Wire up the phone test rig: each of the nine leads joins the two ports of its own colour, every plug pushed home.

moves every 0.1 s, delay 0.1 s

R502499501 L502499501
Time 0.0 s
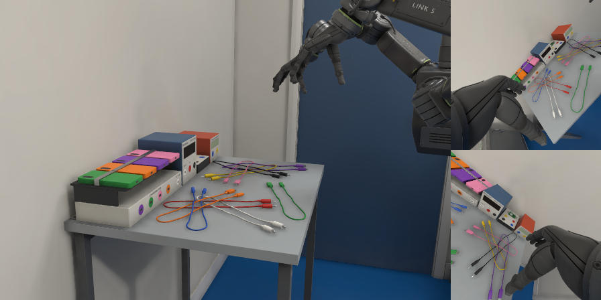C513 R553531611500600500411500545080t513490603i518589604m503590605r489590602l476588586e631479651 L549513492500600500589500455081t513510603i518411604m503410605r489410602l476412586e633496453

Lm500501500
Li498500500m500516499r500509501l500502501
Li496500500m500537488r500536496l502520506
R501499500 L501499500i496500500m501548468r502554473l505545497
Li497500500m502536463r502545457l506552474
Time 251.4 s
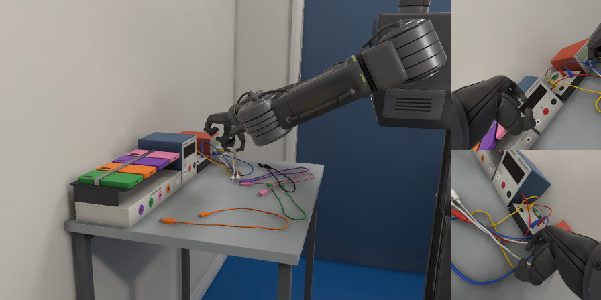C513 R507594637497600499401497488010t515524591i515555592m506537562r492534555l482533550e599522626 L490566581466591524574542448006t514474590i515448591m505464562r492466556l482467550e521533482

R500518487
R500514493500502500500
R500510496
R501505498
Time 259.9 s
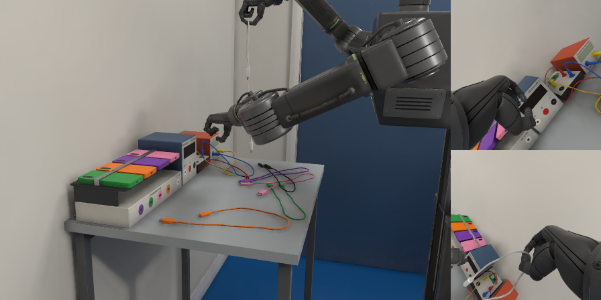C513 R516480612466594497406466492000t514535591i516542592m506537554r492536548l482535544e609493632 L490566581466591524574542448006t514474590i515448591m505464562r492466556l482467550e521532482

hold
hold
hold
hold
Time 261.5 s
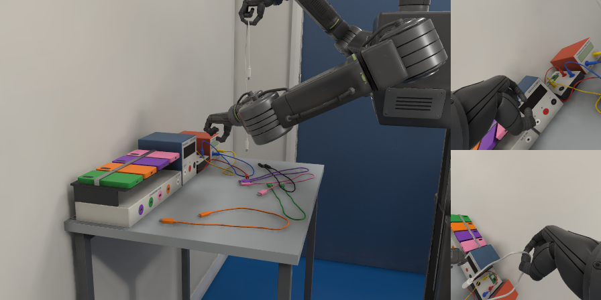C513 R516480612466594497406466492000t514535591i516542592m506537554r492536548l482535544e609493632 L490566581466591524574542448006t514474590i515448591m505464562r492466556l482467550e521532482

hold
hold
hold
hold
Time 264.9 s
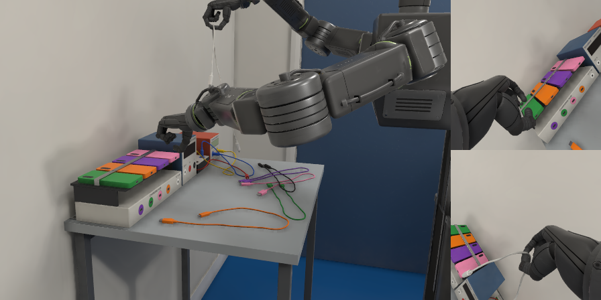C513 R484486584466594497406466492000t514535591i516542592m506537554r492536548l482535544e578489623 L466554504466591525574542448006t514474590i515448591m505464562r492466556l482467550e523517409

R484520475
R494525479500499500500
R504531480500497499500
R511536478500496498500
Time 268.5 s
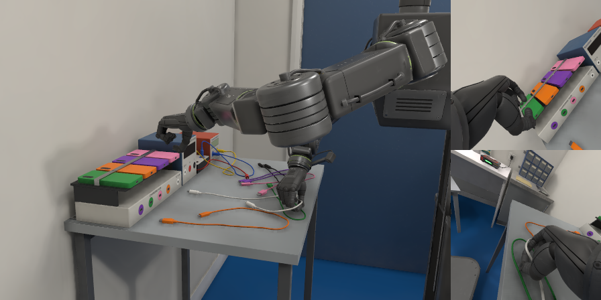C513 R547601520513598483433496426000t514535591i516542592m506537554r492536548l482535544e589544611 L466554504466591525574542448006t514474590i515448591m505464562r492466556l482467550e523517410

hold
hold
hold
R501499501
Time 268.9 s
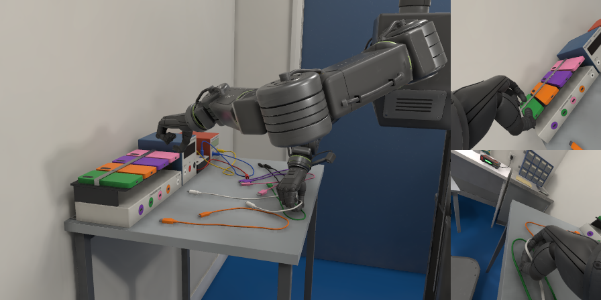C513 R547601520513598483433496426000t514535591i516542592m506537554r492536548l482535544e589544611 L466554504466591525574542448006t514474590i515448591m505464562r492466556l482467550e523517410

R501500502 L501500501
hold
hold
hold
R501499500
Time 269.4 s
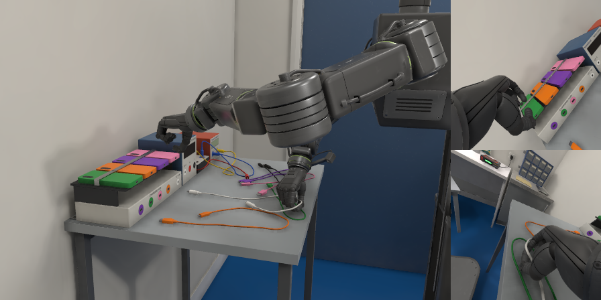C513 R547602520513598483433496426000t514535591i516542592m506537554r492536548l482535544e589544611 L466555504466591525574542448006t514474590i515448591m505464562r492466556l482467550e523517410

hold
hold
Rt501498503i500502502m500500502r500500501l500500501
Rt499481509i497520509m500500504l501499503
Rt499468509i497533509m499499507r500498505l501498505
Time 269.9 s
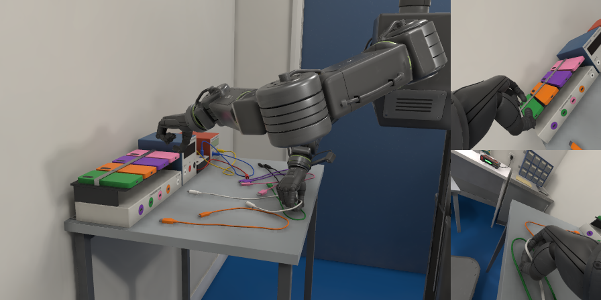C513 R547601520513598483433496426000t514533593i516543593m506537555r492535549l482535544e589544611 L466555504466591525574542448006t514474590i515448591m505464562r492466556l482467550e523517410

Rt499470506i497532506m499499506r500499503l500499503
Rt497475502m500500505
R502502501t498478500r500500502l500500501
Rt496480499l500499502
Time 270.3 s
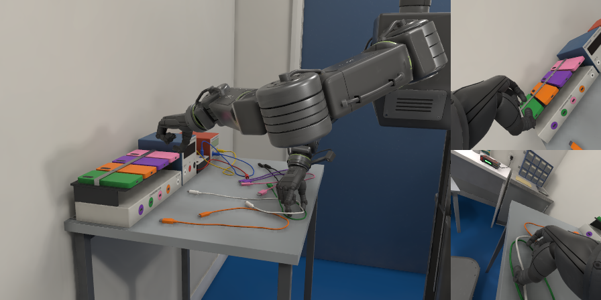C513 R547600520513598483433496426034t514510600i512577602m505536562r492534552l482534548e588544611 L466555504466591525574542448006t514474590i515448591m505464562r492466556l482467550e523517410

R502502502t496481498
R502501501t497485498r500500502
R502500501t496489498
R502499501t496495499
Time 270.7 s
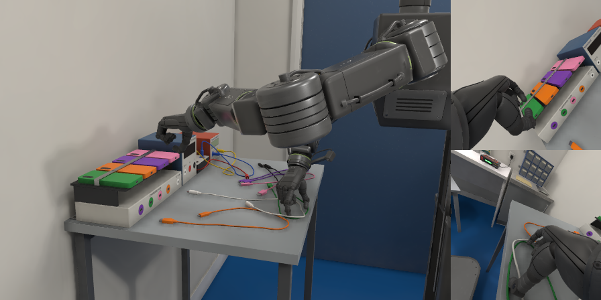C513 R547601520513598484433497426052t512493599i512577602m506537563r492534555l482532550e588544611 L466555504466591525574542448006t514474590i515448591m505464562r492466556l482467550e523517410

R501497500t498500500
R501497500t501506501
R501496500t503509502
R501497500t503508502
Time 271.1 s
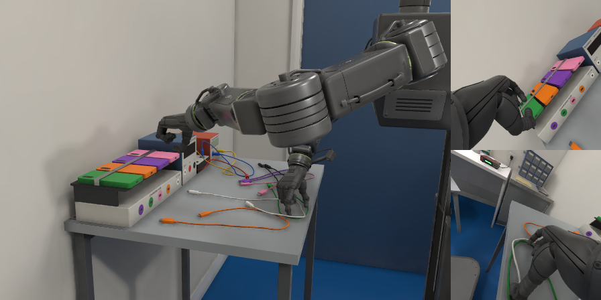C513 R547600520513598483433496426050t510495600i512578602m506537563r492534555l482532550e589543611 L466555504466591525574542448006t514474590i515448591m505464562r492466556l482467550e523517410

R501497500t501506501
R501497500
R501497500
R500495499t501500500
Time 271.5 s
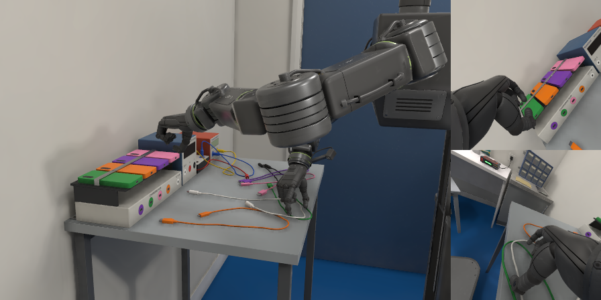C513 R547599520513598483433496426044t512501601i512578602m506537563r492534555l482532550e589543612 L466555504466591525574542448006t514474590i515448591m505464562r492466556l482467550e523517410

R498493498
R497489495
R496484494e488495498
R497475494
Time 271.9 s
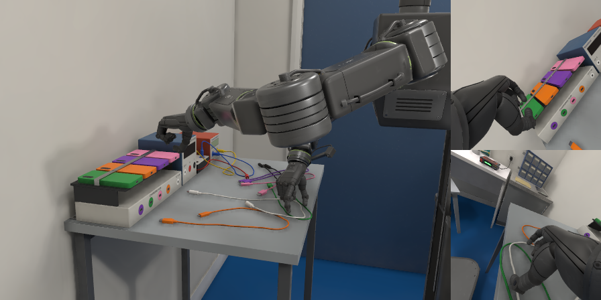C513 R546596520513598483433496426044t513501601i512578602m506537563r492534555l482532550e587543611 L466555504466591525574542448006t514474590i515448591m505464562r492466556l482467550e523517410

R498467496
R498460498501500501500
R498458500502500502500t500502498i500497497
R494465503505502505500t500507491i500492490
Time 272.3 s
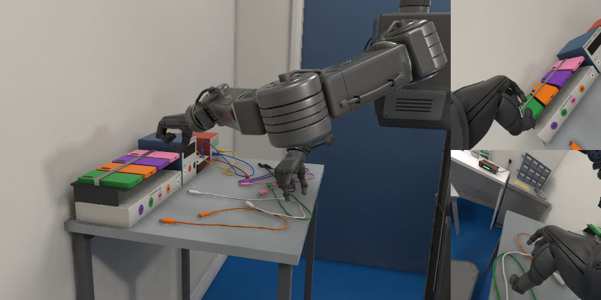C513 R545585518512598484433496426044t513501601i512578601m506537563r492534555l482532550e583539612 L466555504466591525574542448006t514474590i515448591m505464562r492466556l482467550e523517410

R489476505509503508500t500512490i500489490
R482493508515505513500t500511492i501489493
R476507510520507517500t501510496i502490498
R472517511523509520500t501511499i501489500
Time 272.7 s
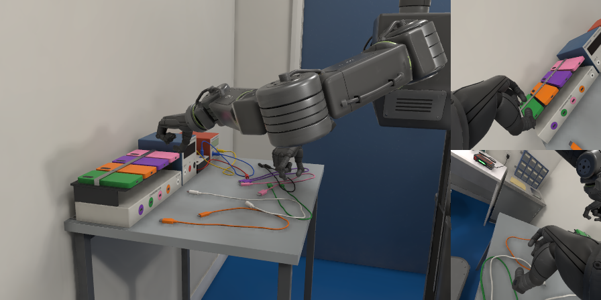C513 R540579521502600495430498428026t513513591i513565591m506537563r492534555l482532550e579538610 L466555504466591525574542448006t514474590i515448591m505464562r492466556l482467550e523517410

R469523512525510522500t501511499i501489500
R468526513526510523500t501508500i500495500e487517474
R468527513525510523500i501496500e487517473
R471524511523508521500t500499501e494521473
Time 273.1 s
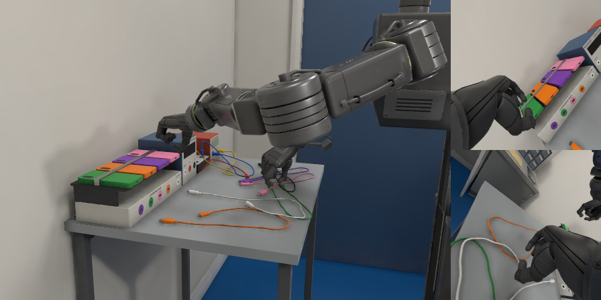C513 R529586526479595524423499436009t514524590i515555592m506537563r492534555l482532550e574544602 L466555504466591525574542448006t514474590i515448591m505464562r492466556l482467550e523517410

R476521508519507519500t500496499i501495498m500500498r500500499l501501499e520540469
R483516507515505514500t500499500i500499500m499500500r499500500l501500500e530541472
R490512506511504509500t500500499i500499500e527531479
R496507505507502505500t500504499i500498500m500500499r500500499l500500499e515516489
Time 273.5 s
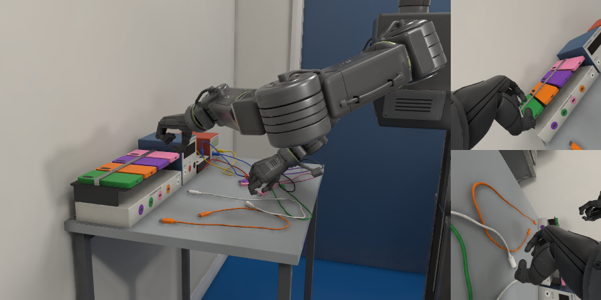C513 R520592529465582545418497442009t514522590i515552591m505537562r492534555l482533550e581555593 L466555504466591525574542448006t514474590i515448591m505464562r492466556l482467550e523517410

Rt500503500i499501500m500500501r500500501l500500501
Rt500502500i500499500m501500500r500500499l500501500
Rt500501501i499502501m500500501r500500501l500500501
hold
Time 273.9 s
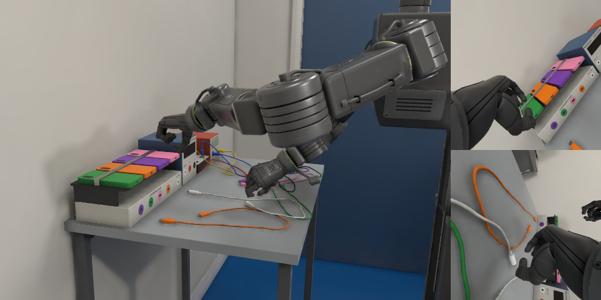C513 R519594530463579549418497443006t514526591i515552592m505537562r492534555l482533550e582557592 L466555504466591525574542448006t514474590i515448591m505464562r492466556l482467550e523517410

Ri500501500
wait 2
R498508500500505500500e505508490
R497515500500510501500e514518479
R497521499500511500500e520522474
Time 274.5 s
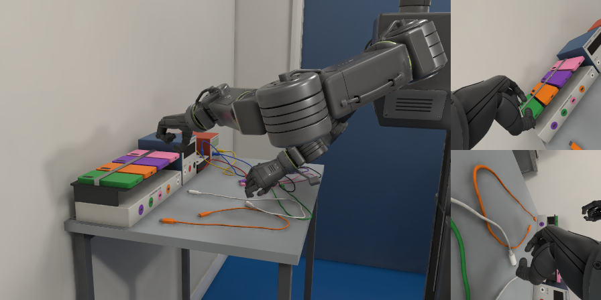C513 R518596530465579551415497447006t514526591i515552591m505537562r492534556l482533550e584559589 L466555504466591525574542448006t514474590i515448591m505464562r492466556l482467550e523517410

R499521499500508500500e521520477
R500517500e518515483
R501512500500502501500e513510489
R501507501e508505494
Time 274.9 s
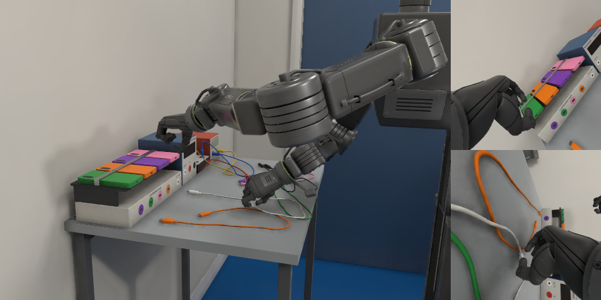C513 R518602530469579553412497453006t514526591i515553591m505537562r492534556l482533550e590565583 L466555504466591525574542448006t514474590i515448591m505464562r492466556l482467550e523517410

hold
hold
Rt500503500i500498501
Rt500505500i500496501
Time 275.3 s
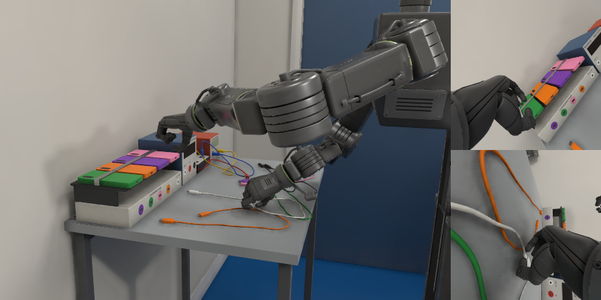C513 R518602530468579553412496454006t514526591i515552591m505537562r492534556l482533550e591566582 L466555504466591525574542448006t514474590i515448591m505464562r492466556l482467550e523517410

hold
Ri500501501
Rt500503500i500501500
hold
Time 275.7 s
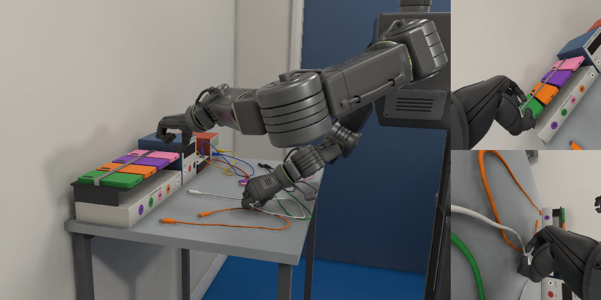C513 R517602530468579553412496454001t514531591i515552591m505537562r492534556l482533550e591566582 L466555504466591525574542448006t514474590i515448591m505464562r492466556l482467550e523517410

Rt500503500
Rt500503500i500501501
Rt500504500
Rt500504500
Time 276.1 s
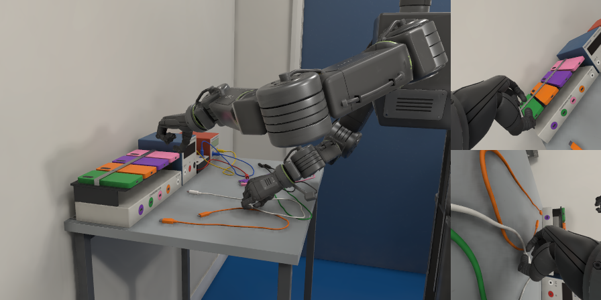C513 R518602530468579553412496454000t514534591i515552591m505537562r492534556l482533550e591566582 L466555504466591525574542448006t514474590i515448591m505464562r492466556l482467550e523517410

Rt500504500
Rt500504500
Rt501501498i500499500
Rt501504497i501496499m500500498r500500498l500500498
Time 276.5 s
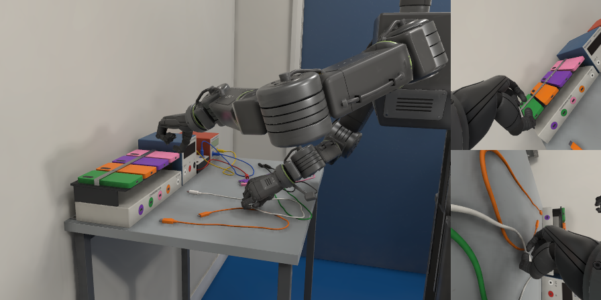C513 R518602530468579553412496454000t514537591i515553591m505537562r492534556l482533550e591566582 L466555504466591525574542448006t514474590i515448591m505464562r492466556l482467550e523517410

Ri501495499m500500497l501500498
Rr500500497
Rm500500497l501500498
Rm500500497r500500498
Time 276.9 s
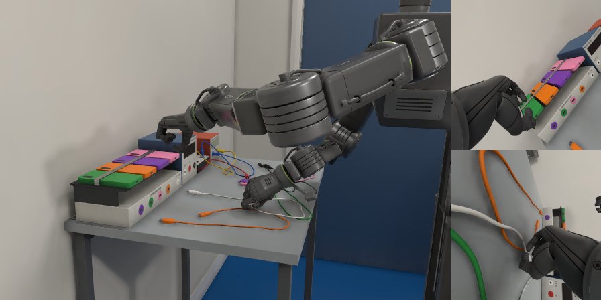C513 R518602530468579553412496454000t515537591i515552591m505537559r492534553l483533548e591566582 L466555504466591525574542448006t514474590i515448591m505464562r492466556l482467550e523517410

Rr500500498l500500498
Rm500500497r500500498l500500498
hold
Rm500500498r500500498l500501498 L500499504499502500500
Re503503497 L498499509497504501500
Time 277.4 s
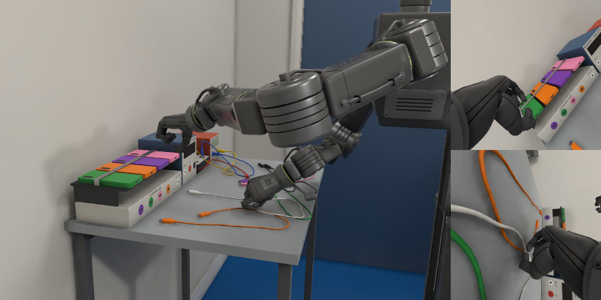C513 R518602530468579553412496454000t515537591i515552591m505537555r492534551l482533546e591566582 L466555504466591525574542448006t514474590i515448591m505464562r492466556l482467550e523517410

R501500500 L493498521494510503500
R501497501e507504495 L488498535489517504500
R500489503500498500500m500501499r500501499l500501499e510504497 L483497548485523506500
R497476508499496501500e514503500 L481497557482528506500
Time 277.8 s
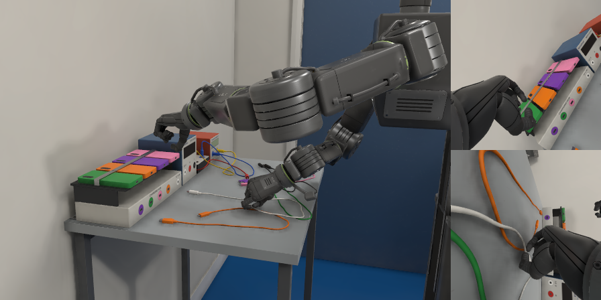C513 R517601530468579553412496453000t515537591i515552591m505537555r492534549l482534544e593567581 L462555514466592520562538432006t514474590i515448591m505464562r492466556l482467550e517514418

R490464518497491504500t500503498i500497499e516499513 L480496561481530507500
R482457531495484507500i500498499m500500502r500501501l500500501e512486537 L479495563480531508500
R474457544493478510500m500499502l500499502 L477494563480531508500
R468463552491474511500m500499502 L475493563480530509500
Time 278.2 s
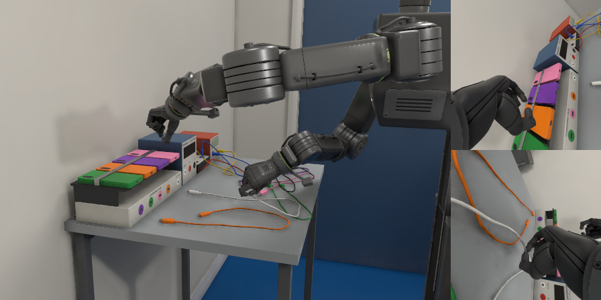C513 R513591536459579546418491443000t514537591i515552591m505538555r492535549l482535544e597563590 L456555531465593512535525410006t514474590i515448591m505464562r492466556l482467550e507501442

R464474557490473511500i500498499 L477492560482529509500
R462487560489473510500 L481493554484526508500
R461501560488473509500t500498501i500499501m500500506r500498506l501499505 L488496543488522505500
R461513559486474508500i500497501 L493499529492516503500
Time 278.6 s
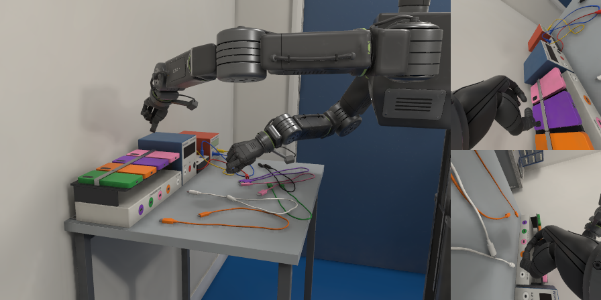C513 R499584556438576517446473420000t515539589i515550591m505536557r492535551l482533546e596546612 L447552552459591504500505400006t514474590i515448591m505464562r492466556l482467550e508502469

R462519558487478508500i500496501e452432527 L497500517495510502500
R464522555489482507500i500495501l500500501e447448508
R470520545492485504500i501495500m500500501
R476513530495489502500t500499500
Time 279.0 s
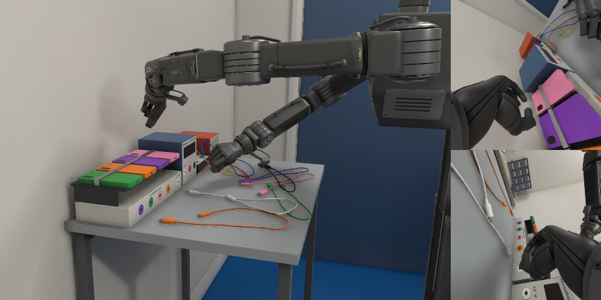C513 R487590571431572493466459415000t514537590i515547593m505537562r492533556l482533550e581528618 L445553557458591504491500400006t514474590i515448591m505464562r492466556l482467550e510504478

R483507516498493501500t501503499i501497498m500500499r500501499l500500499
R491502507m500500498r500500498l500500498
Ri500498498m500500497r500500497
Rm500500497l500500498
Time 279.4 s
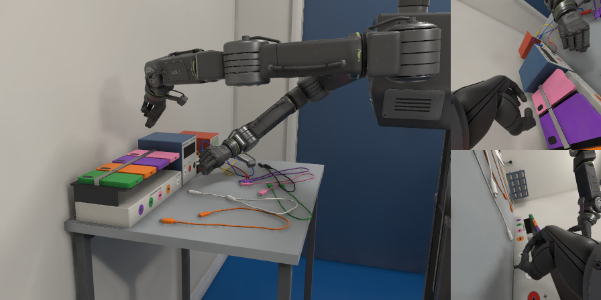C513 R482593577431570485474456414000t515537591i516546592m505536561r492534554l482533549e575527615 L445553557458591504491500400006t514474590i515448591m505464562r492466556l482467550e510503478

Rr500500498
hold
R501491494503500499500t500501499i500499499
R500480488507501498500t500495499i500503499m500500502r500500501l500500501
